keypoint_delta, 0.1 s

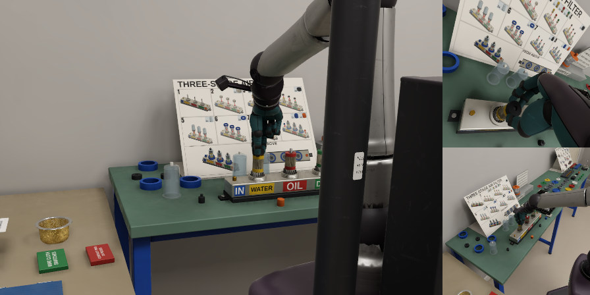R 96 288 1186, -1 100 -1, 10 1 99, 18, tips 16 30 124, 24 64 125, 3 63 125, -10 42 56, -22 42 51. Base. Camera 409, 0 23 97, 100 -2 0

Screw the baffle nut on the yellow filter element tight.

R499500499493500522513499484t505534484i497479491m502482492r500501500l500500500 B500500500
